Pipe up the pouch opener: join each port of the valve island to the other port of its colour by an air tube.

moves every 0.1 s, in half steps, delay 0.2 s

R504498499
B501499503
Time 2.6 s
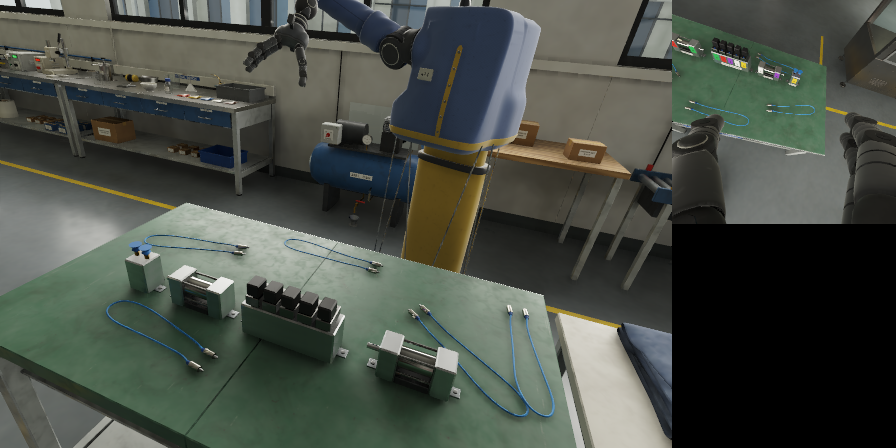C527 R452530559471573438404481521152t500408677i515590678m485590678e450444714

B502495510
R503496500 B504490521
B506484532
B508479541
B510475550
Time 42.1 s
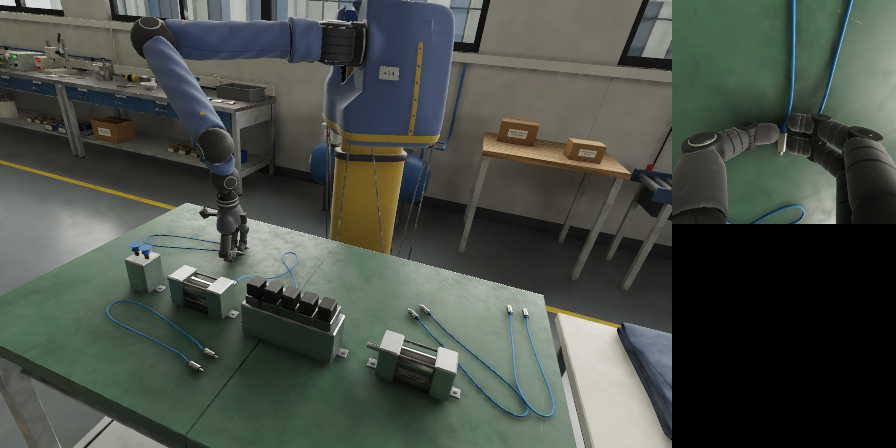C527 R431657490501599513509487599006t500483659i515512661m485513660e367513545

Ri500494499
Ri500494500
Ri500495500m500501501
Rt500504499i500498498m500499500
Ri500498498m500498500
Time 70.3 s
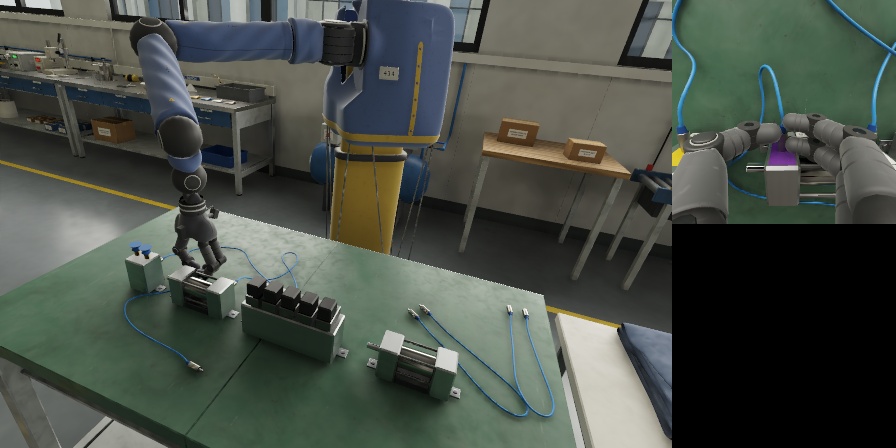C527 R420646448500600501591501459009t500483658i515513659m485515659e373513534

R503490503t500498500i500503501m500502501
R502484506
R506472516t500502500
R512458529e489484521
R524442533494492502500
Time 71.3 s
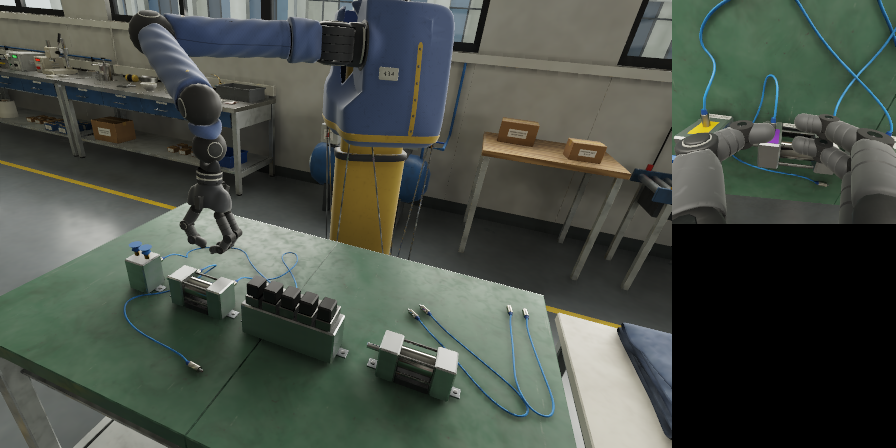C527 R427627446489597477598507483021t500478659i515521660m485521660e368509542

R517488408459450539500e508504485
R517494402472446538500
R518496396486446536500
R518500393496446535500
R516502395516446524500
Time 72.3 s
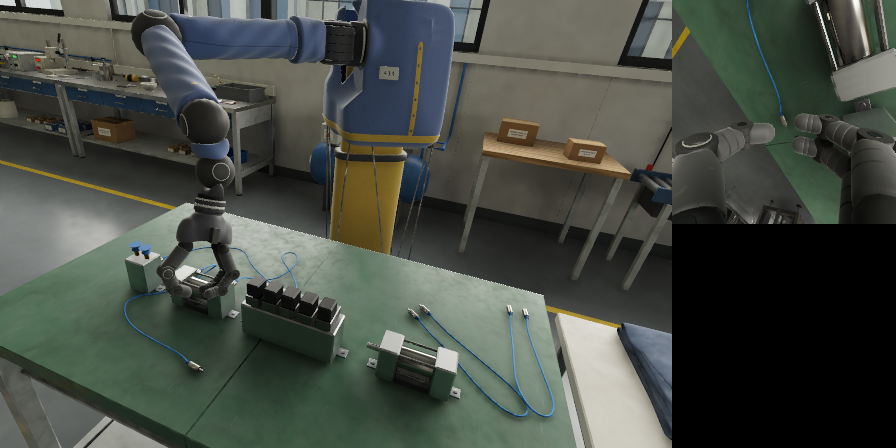C527 R436628398493595470571526566021t500478659i515521660m485521660e388509511

R508522461536482489500
R506526465530482492500
R505526466527484492500
R506528465522486494500
R508534466513488497500
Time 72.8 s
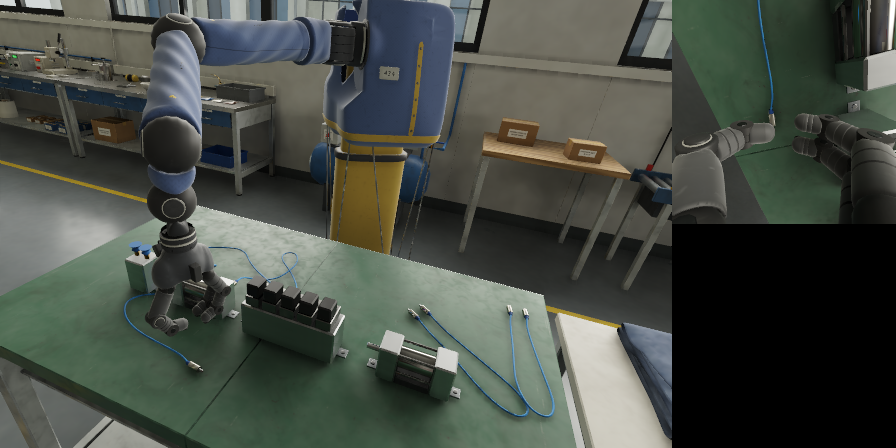C527 R438635387505600504558494581021t500478659i515521660m485521660e413512486

R507528475504492499500
R502510490501496501500
hold
R501494504
hold
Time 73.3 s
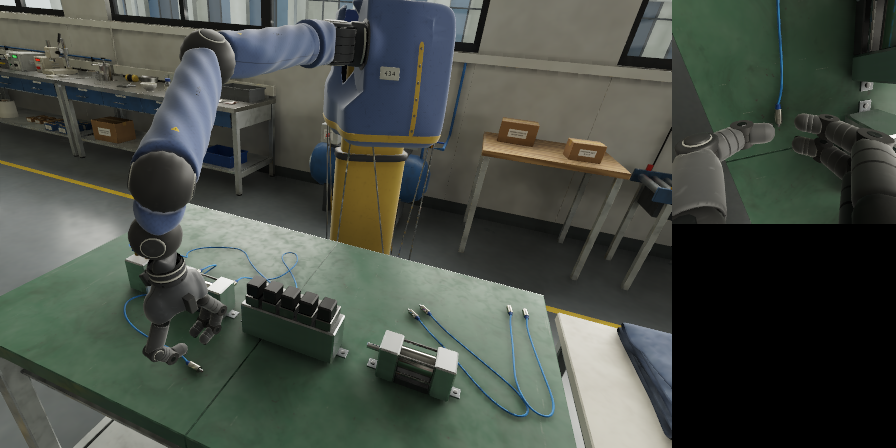C527 R438641382506599511553487584021t500478659i515521660m485521660e428517477

hold
R498512504500498500500
R493530507500494500500
R490548509500490500500
R491556508499488499500
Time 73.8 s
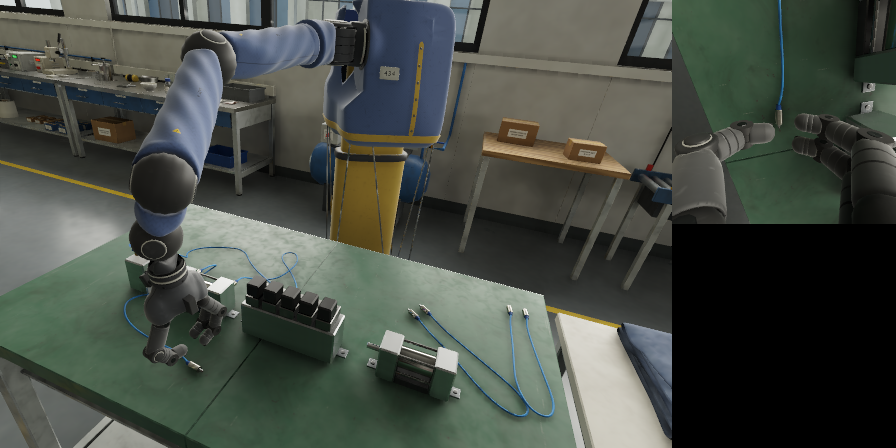C527 R438644382506599511551487585021t500478659i515521660m485521660e429519476

R495552507
R500536506499496501500
R502520506
R501508504
hold
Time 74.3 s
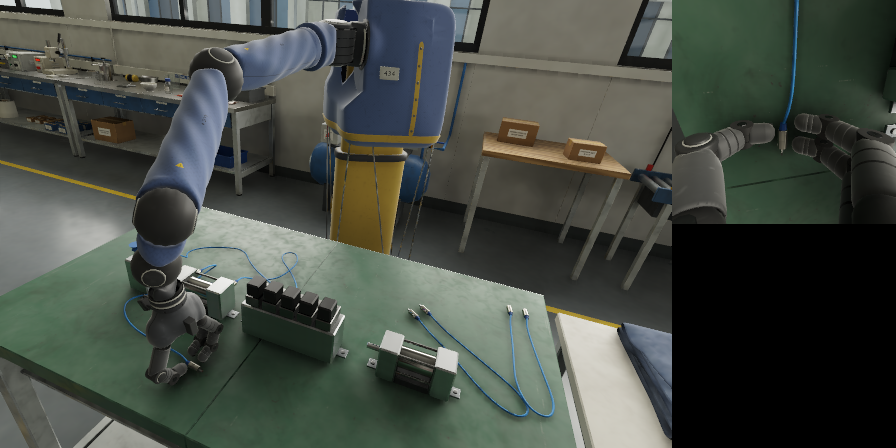C527 R436656382506599511546488588021t500478658i515521660m485521660e433526475

Rt500499501
R501502507
Rt500498502
Rt500502502i500496500m500495500
Rt500503502i500495500
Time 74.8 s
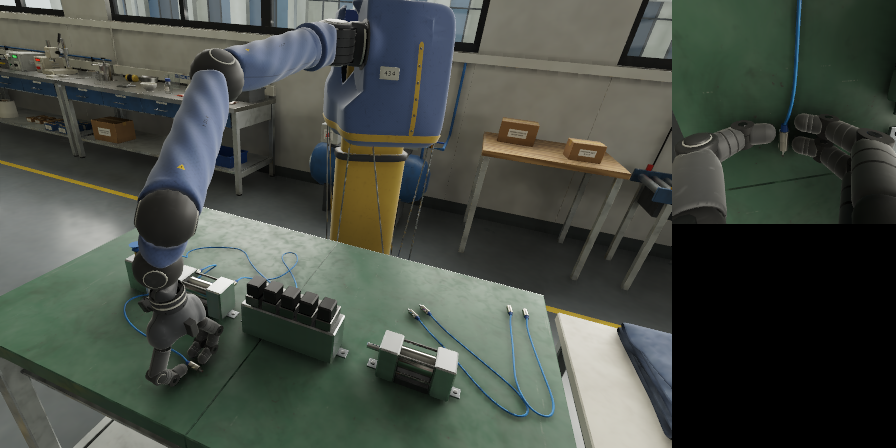C527 R436657382505599510546488588020t500479657i515521660m485521660e433526475

Rt500503501i500495500m500495500
Rt500503501i500495500m500495500
Rt500503501i500495500m500495500
Ri500495500m500495500
Rt500503501i500495500m500499500
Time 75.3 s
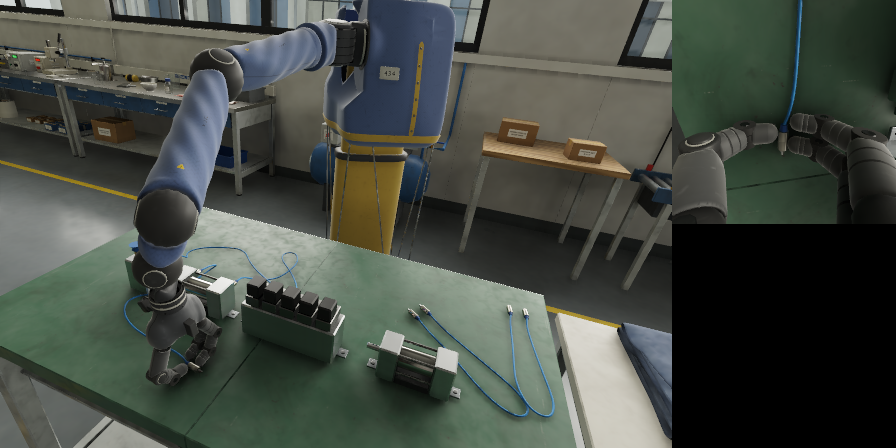C527 R436657382505599510546488588011t500481658i515515660m485514660e433526475

Rt500499501i500495500
Rt500499500i500495499
Ri500494499
Ri500494499
hold
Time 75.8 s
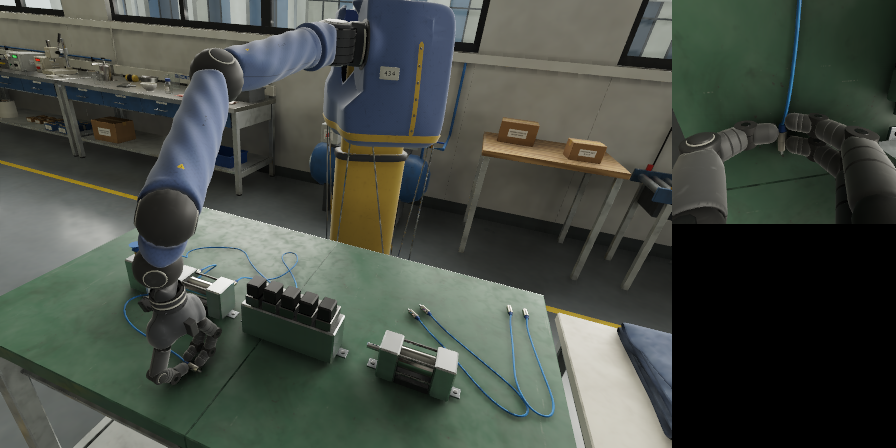C527 R436657382505599510546488588007t500481658i515509660m485513661e433526475

Rt500501501i500499500
Rt500509497i500493496m500492496
hold
R502498506t500507498i500495497m500494497
R502490506t500503499i500497498m500496498
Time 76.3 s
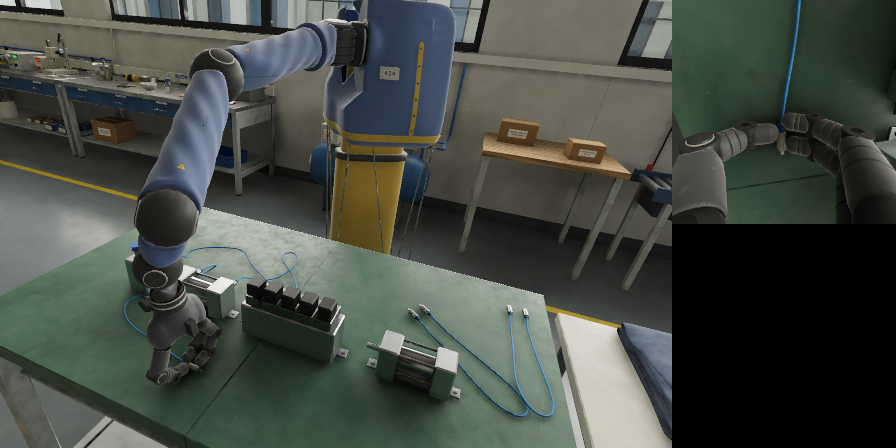C527 R436657382506599510546488588004t500483657i515506660m485513660e433526475

R502474506t500503500m500496499
R499456508500502500500t500503499i500497498
R492426515499504501500e471456512
R483402523496508504500t500504499
R474394531490510506500i500496498m500496498
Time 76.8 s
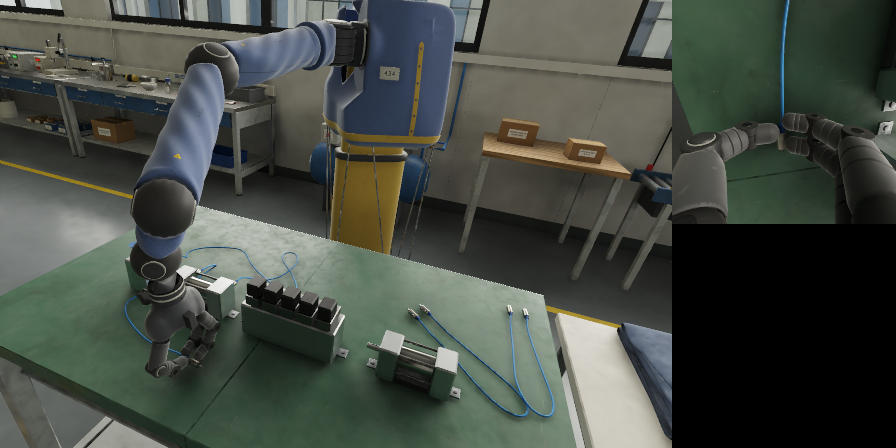C527 R435646384505599509548489587004t500483658i515507660m485512661e427520478

R468400536485512508500t500505498
R461412543481514509500i500495498m500495498e406448575
R453424550477514510500t500506497i500494497m500494497
R447436558475514511500
R438456566474516513500t500507497
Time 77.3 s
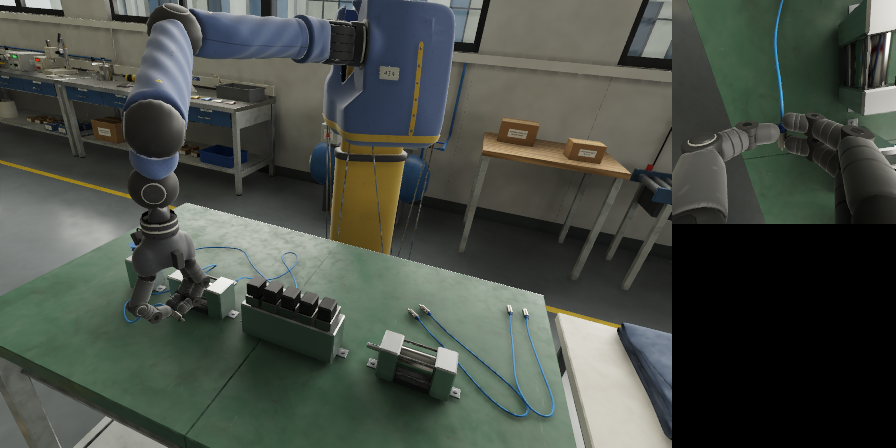C527 R423623394496600491557509581003t500483659i515506661m485512661e399503498

R432472571469518514500t500508496i500494496m500493496
R426488579469518514500i500493496
R423492582467518514500t500509495m500492496
R424496589465520515500i500492496
R437498607467522514500t500510495m500491496
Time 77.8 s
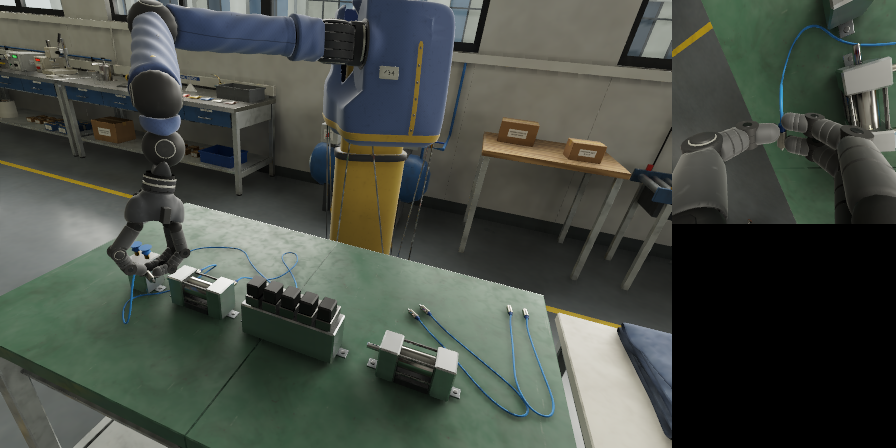C527 R403618412481592465567538564003t500483659i515506661m485512661e374504531

R459500622470524511500i500491495m500491495
R492498630477524501500t500511494
R523500629491524492500m500490495
R542504626504524483500t500512493i500490494
R551512621510524478500m500489494e491506553
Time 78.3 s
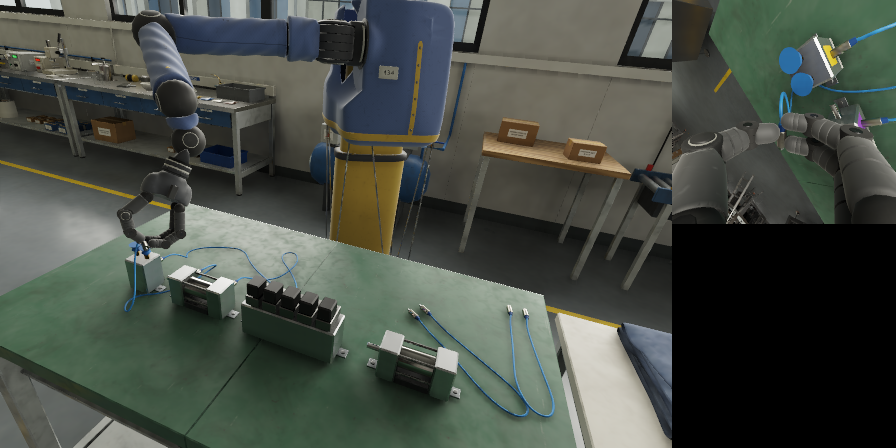C527 R397618441470583453576551541003t500484659i515506661m485511661e361508564

R551522618516526475500t500513493i500489494e492510542
R550534616516526475500t500514492m500488493
R548546612517526477500
R552554607517526477500t500515491i500488493m500487493
R571556584517528477500
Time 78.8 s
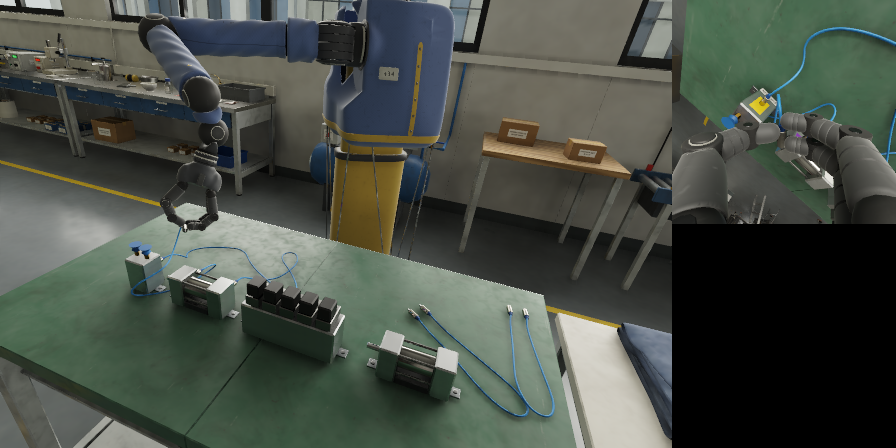C527 R408626472478592468592531525002t500484660i515505661m485511661e358510576

R595552553515526478500
R610534501514526482500t500516490i500487492m500486492
R613518459509526486500e536494353
R610506437508524491500t500517489i500487491m500485491
R603498433506522495500
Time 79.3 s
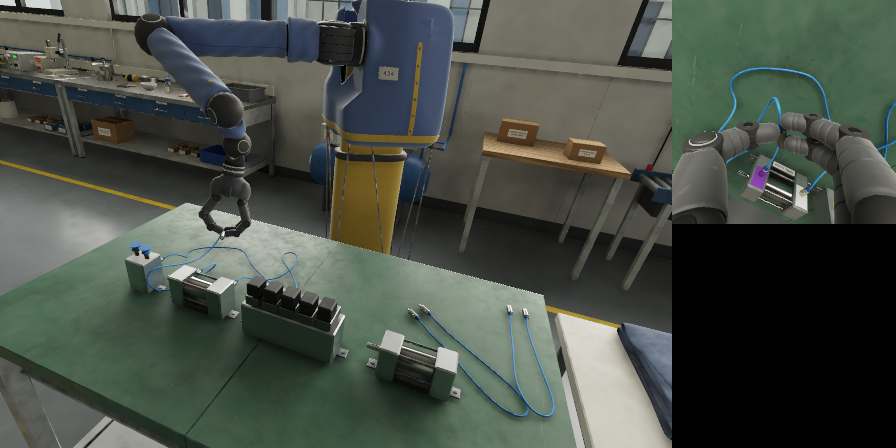C527 R432637481488598482599513504002t500484660i515505661m485511661e363510556

R596498439506520498500
R588498443506518498500t500519488i500486491m500484491e566490375
R584498447507518499500e570484380
R587496442507518502500e580486376
R593498439508518503500t500520487i500484490m500482490e591494377
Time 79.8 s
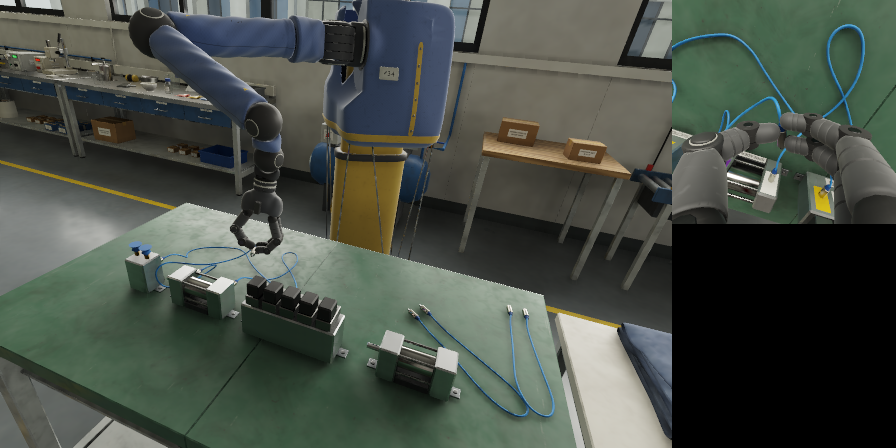C527 R456638465487599490598511486002t500484660i515504661m485512661e381507519

R596502436510516505500t500521485m500483490e602498380
R598504432510516505500t500518488i500486492m500493497e607504389
R595506429507516505500t500515490i500489494m500496498e611508399
R591514425505514506500t500512492i500491495m500498499
R582522427504512504500t500512492i500491495m500497499e611514418
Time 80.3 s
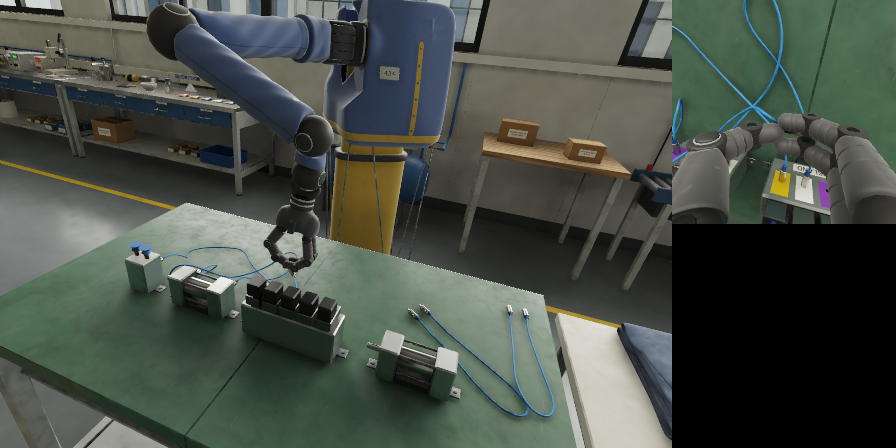C527 R482639448482598500594517472000t500488660i515503659m485500656e410506488

R563524439501510504500e596498436
R541518456t500514490i500489494m500496498e566492457
R520508480t500516488i500487492m500494496e529500482
Rt500518487m500493495e503502495
R498496504499500499500t500515490i500489494m500495497
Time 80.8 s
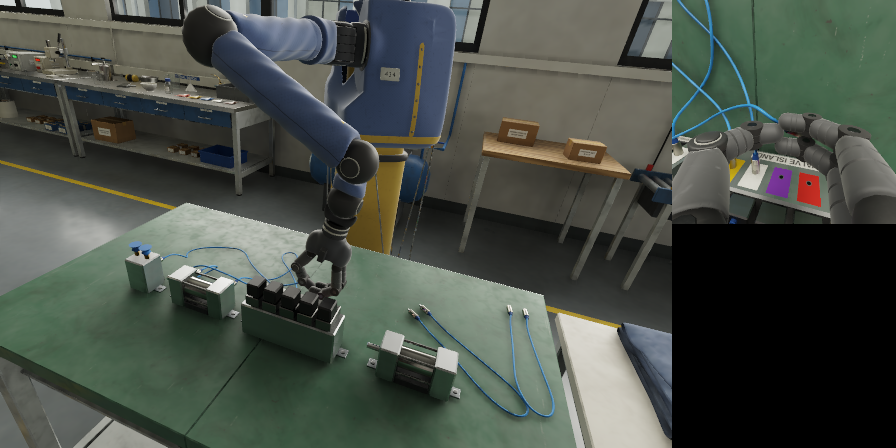C527 R496645434478598504591522466000t500488660i515503659m485500657e432506474

Rt500512492i500490495m500497499
Ri500490495
hold
hold
hold
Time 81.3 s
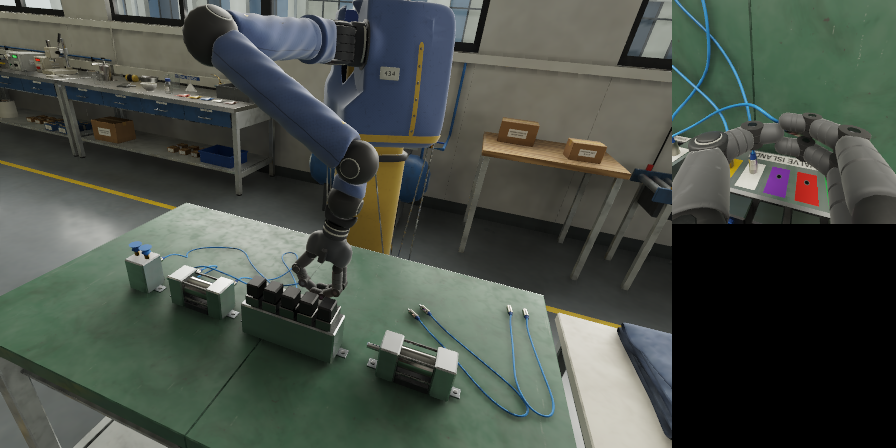C527 R496645434479598503592521466000t500488660i515503660m485500657e432506474

hold
hold
hold
hold
hold
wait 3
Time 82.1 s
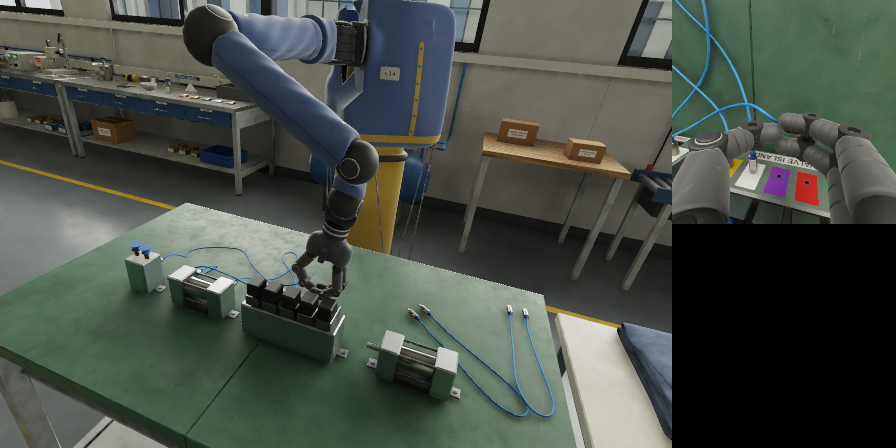C527 R496645434479598503592521466000t500488660i515503660m485500657e431506474

hold
hold
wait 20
R508500512499500499500
R513504523498500494500
R520508538498500489500
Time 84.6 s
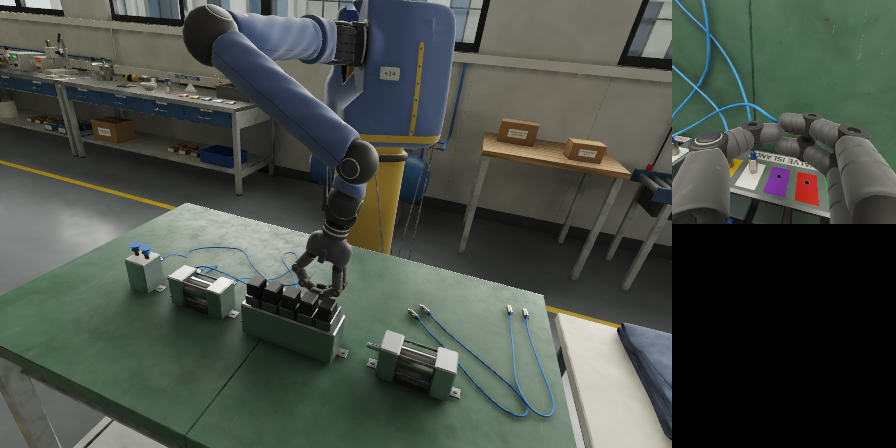C527 R496645435480598503592520466000t500488660i515503660m485500657e431506474

R525512547497500484500
R527520551496500480500
R527526548497500479500t500515489i500488493m500495496
R519528537497500481500t500514490i500489494m500495497
R513526523498500486500m500496497
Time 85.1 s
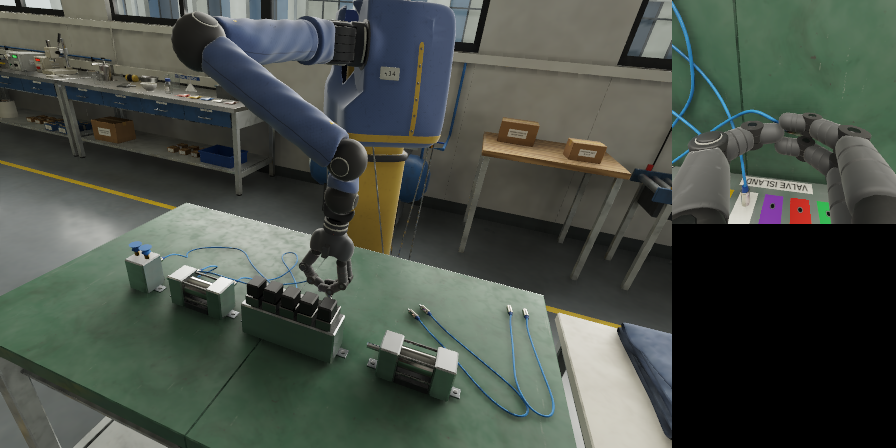C527 R503651447495600500594505465000t500489660i515503660m485500657e421511481

R506518513t500515489i500488493m500495496e482512513
R504510507t500512491i500490494m500497498
R504504504499500499500
R501500504
hold
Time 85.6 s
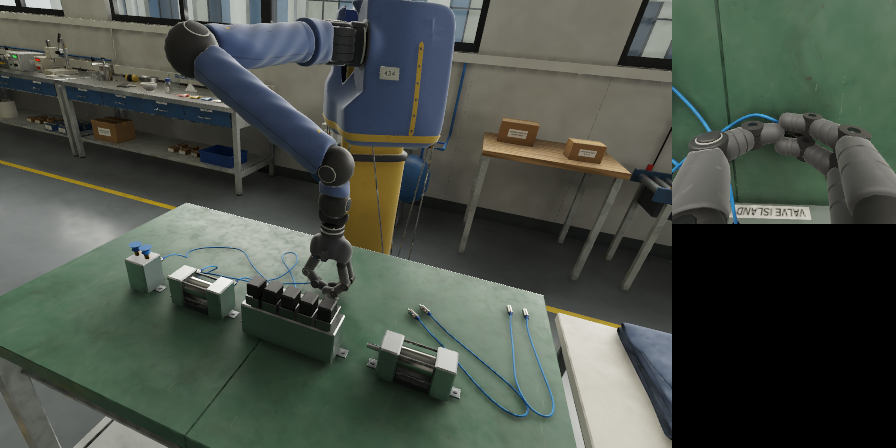C527 R504655449500600500594500465000t500489660i515503660m485500657e417514483

hold
Ri500490495
Rt500510493i500493496m500499499
Rt500501496i500504498m500509501
Rt500491500i500514500m500518503
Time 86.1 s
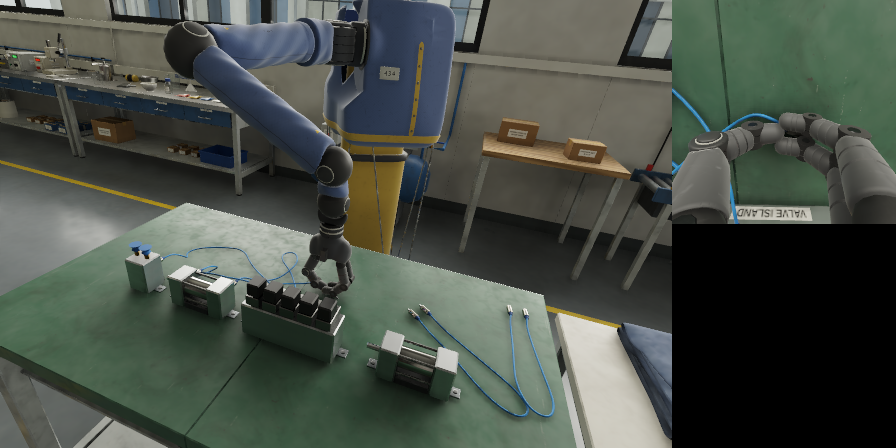C527 R504655449501600500594499465000t500489660i515504660m485500657e416514484

Rt500488501i500517501m500518503
Rt500487501i500517502m500515503
Rt500494500i500508501m500508501
Rt500499499
hold
